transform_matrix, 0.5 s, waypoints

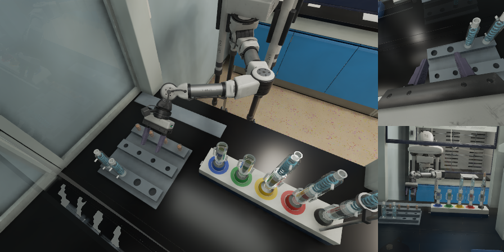R 948 -76 213, 77 1 -64, 1 -100 0, 59. Base. Camera 1169 265 862, -47 -32 -82, -51 86 -4
matrix: 0.643 0.014 0.766 0.948 0.006 -1.000 0.013 -0.076 0.766 -0.004 -0.643 0.213; gripper: 0.059
base: 0.000 0.000 0.000

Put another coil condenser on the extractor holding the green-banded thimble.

matrix: 0.641 0.013 0.768 1.030 0.006 -1.000 0.011 -0.193 0.768 -0.002 -0.641 0.147
